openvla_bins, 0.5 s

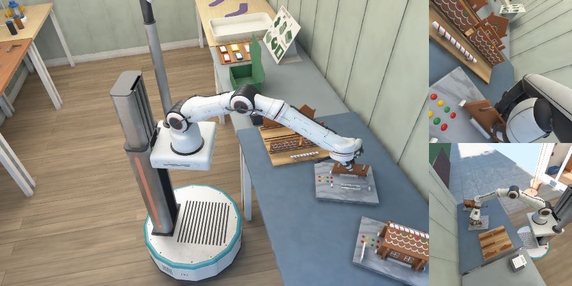R 616 101 1491, 49 66 57, 17 -71 68, 3, tips 21 53 176, 34 77 178, 8 78 178, -14 61 79, -32 60 72. Base. Camera 1218, -8 -73 -68

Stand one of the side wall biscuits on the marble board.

129 129 130 128 128 128 0 128 128 128 128 128 128 128 128 128 128 128 128 128 128 128 128 128 128
